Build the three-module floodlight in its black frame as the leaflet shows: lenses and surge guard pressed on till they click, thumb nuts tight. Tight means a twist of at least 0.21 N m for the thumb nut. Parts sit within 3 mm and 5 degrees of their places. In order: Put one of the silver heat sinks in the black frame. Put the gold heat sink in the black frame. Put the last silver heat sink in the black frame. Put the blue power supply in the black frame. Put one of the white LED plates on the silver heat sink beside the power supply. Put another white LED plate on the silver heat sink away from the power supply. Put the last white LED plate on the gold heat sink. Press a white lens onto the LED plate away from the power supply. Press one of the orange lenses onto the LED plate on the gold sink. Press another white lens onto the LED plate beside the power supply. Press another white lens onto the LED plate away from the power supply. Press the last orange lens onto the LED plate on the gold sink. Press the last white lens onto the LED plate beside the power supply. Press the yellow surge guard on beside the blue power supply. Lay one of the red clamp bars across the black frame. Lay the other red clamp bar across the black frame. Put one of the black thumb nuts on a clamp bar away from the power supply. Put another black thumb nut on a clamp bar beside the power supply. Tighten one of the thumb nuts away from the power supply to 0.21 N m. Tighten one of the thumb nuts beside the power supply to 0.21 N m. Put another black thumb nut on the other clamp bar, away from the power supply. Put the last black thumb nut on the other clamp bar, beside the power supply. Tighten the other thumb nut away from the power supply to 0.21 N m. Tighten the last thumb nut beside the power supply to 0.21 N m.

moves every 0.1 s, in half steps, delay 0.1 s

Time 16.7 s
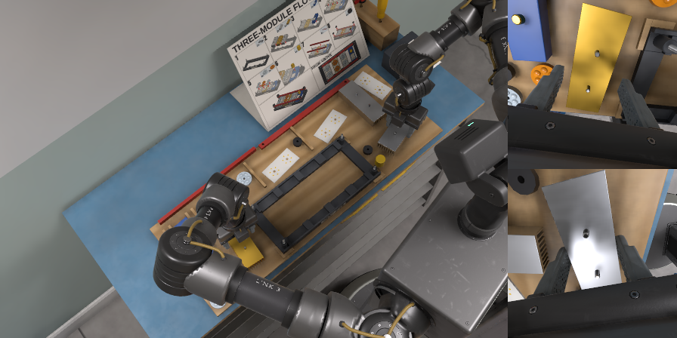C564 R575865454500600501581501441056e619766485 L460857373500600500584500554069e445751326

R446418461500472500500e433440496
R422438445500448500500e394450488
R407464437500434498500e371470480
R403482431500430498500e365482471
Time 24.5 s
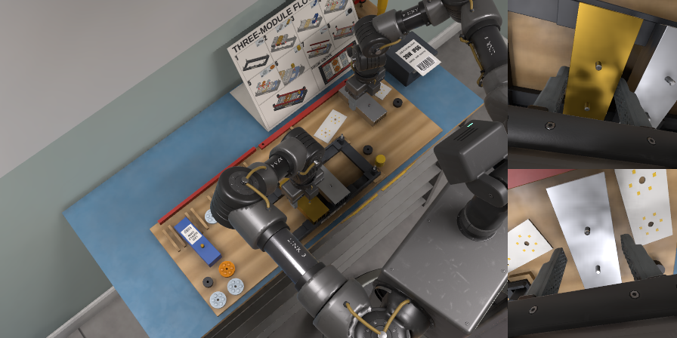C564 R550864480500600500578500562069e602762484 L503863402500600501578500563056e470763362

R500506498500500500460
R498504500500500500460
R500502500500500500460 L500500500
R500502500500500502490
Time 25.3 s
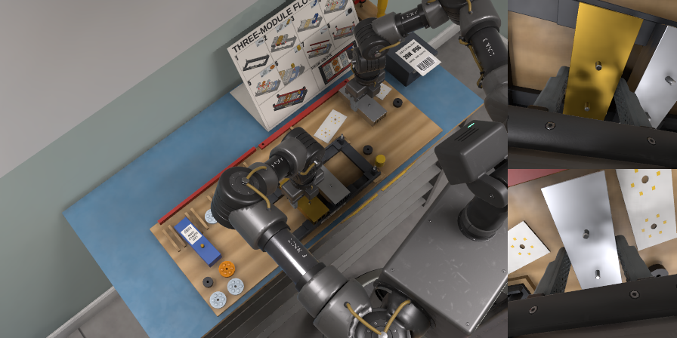C564 R551866480500600500578500562056e601763484 L503864402500600501578499563056e470763362

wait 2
R500482500 L500500500500500500510
R498460498 L500500500500500500508
R493426495
R490404483 L500496498
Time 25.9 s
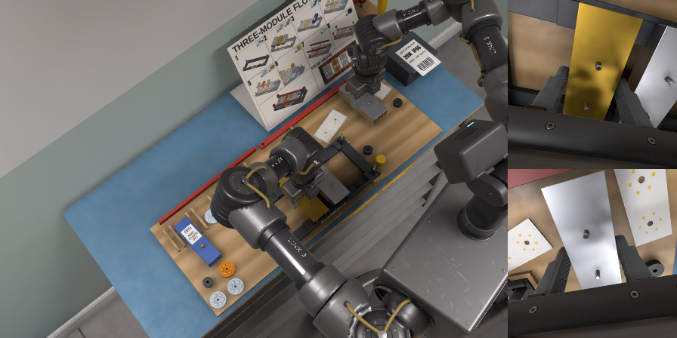C564 R551862480500600500578500562056e602762484 L503864403500600501578499563064e470763362

R474404458e487438493 L500480498
R455422434e459448488 L494460497500498500500
R439450414e432466483 L475442490500486500500
R432470404e419480478 L454436480500466500493
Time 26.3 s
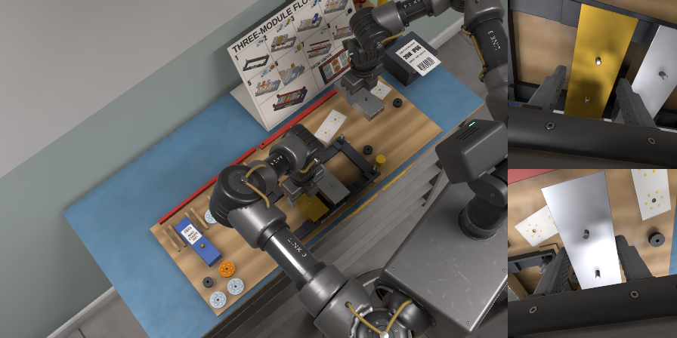C564 R544845471500600500578500562056e600751482 L503858402500600501577500564064e469760361

R432488400e409492471 L437446474500436500500
R432492400e408498467 L429464471500410498500
R432496400e406504461 L420480468500396498500
R432496400e405502453 L416490464498394500500
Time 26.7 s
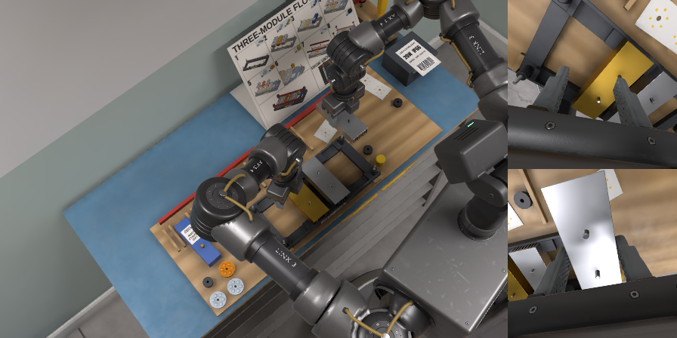C564 R530843451501600500578500562056e582749477 L490849397500600501538499593057e461754352

R432498400e406502447 L418496466498396500500e460506446
R432498400e408502441 L423498469500396500500e469492451
R432498400e411502434 L427500471500394500500e474490456
R434498402e417498428 L431500473500394500500e474502458
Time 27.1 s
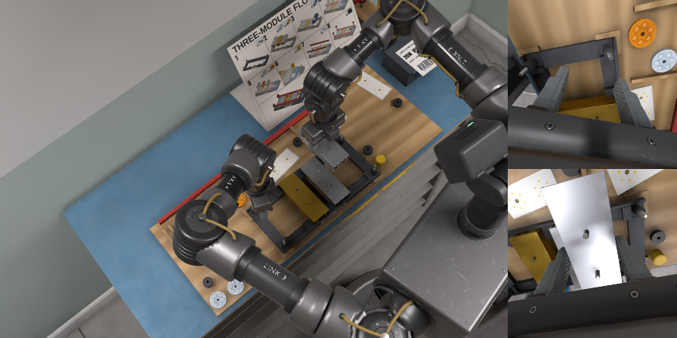C564 R516843431501600500578500562056e562750467 L473848391500600501465499594057e452754341

R434496402e418484418 L431500471500394500500e473514452
R434496402500498502500e423484413 L429500471500394500500e480500460
R432500400e427496409 L427500471500392500500e482496462
R434508402e433512410 L427500471500392500500e484502461
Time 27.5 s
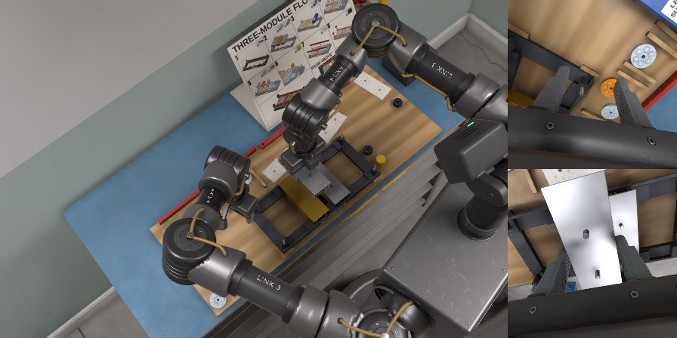C564 R502843411500600500578500563056e545748450 L459848386500600500411500545057e447755332

R439522412e441524413 L427502469500394500500
R446536423e450534419 L420502468498394500500e487502465
R462550443e464542437 L414500466500398500500e489498469
R476556464e478554462 L416498468500408500500
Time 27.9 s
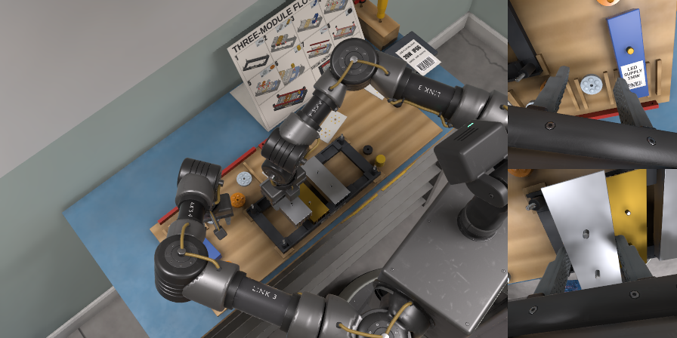C564 R490849393500600500578500563056e533752433 L443848379500600500404500472057e444755324

R490552485 L433500472500430500500
R498542496 L456500482500456500500
R500520502 L477498492498480502500
R502508500 L494500497498494502500
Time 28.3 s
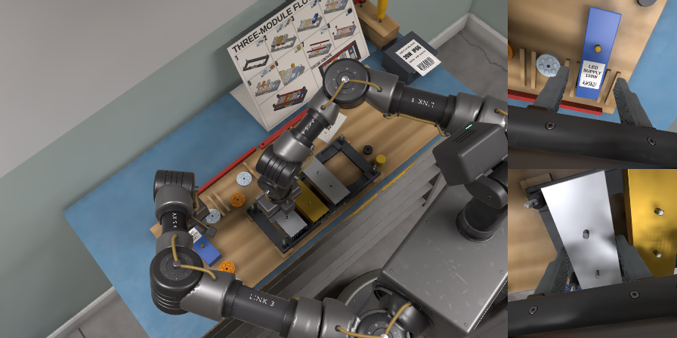C564 R488859390500600500578500563056e529762427 L430848374501600500426501433057e442757319

hold
L502498500
hold
hold
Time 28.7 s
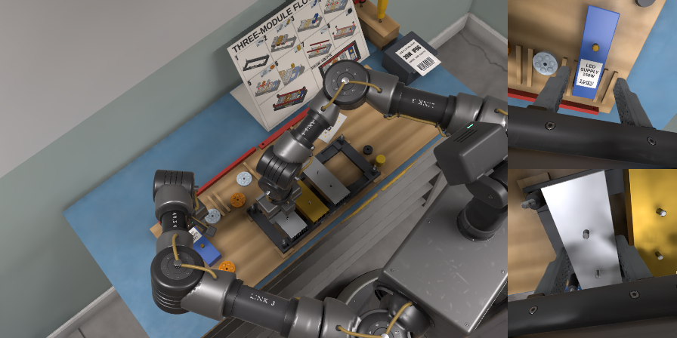C564 R488859390500600500578500563056e529763427 L430848374500600500426500433057e442757319

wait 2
R502496500
hold
R502496500
hold
L502498500
hold
R502502500
R502508500500502500500
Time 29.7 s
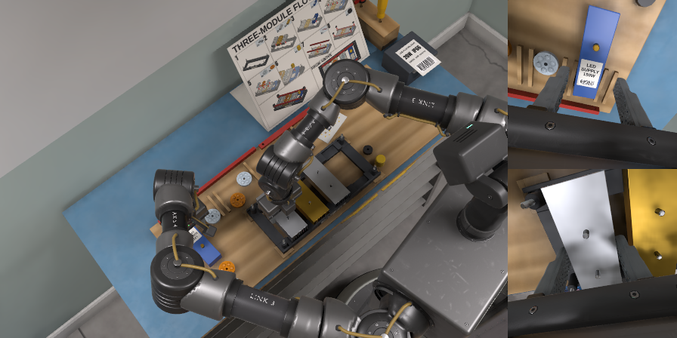C564 R488859390500600500578500563056e529763427 L430848374500600500426500433057e442757319

R500514500
R500518500
R502516500
hold
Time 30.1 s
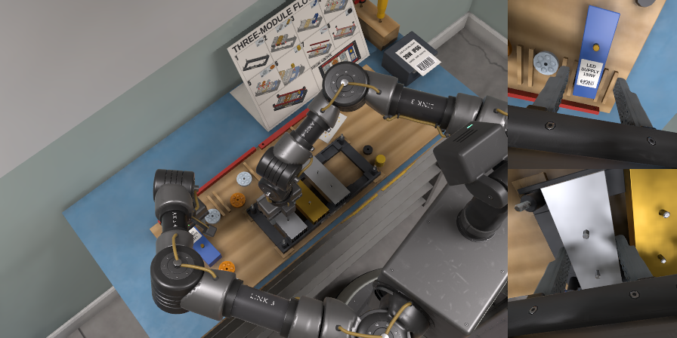C564 R488862390500600500578500562056e529765426 L430848374500600500426500433057e442757319

hold
hold
R500500500500500500510
R500498500500500500508
hold
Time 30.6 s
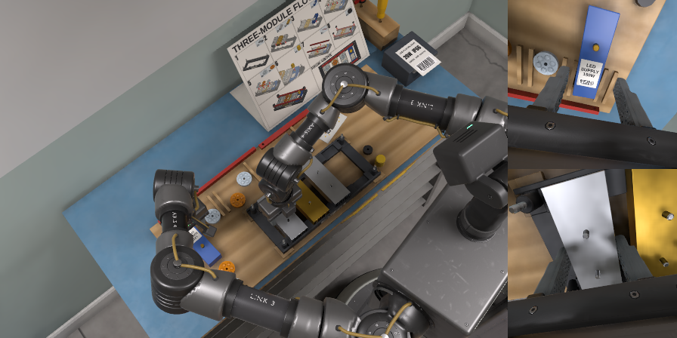C564 R488863390500600499578500562056e529766426 L430848374500600500426500433057e442757319

R500494500
R502480502
R505462508
R517442526
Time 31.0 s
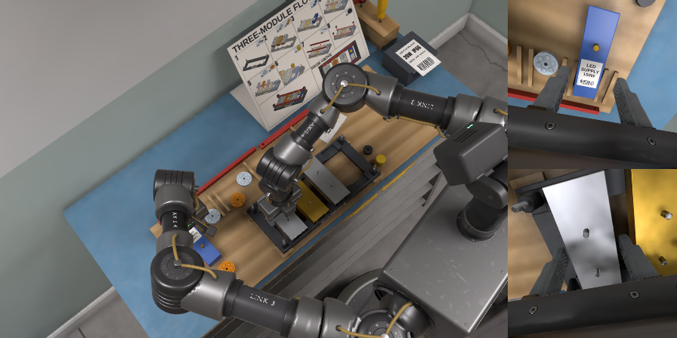C564 R488862390500600499578500562064e529765427 L430848374500600500426500433057e442757319

R531434545
R547442572500498500500
R559462587500496500500
R566482596500496500500
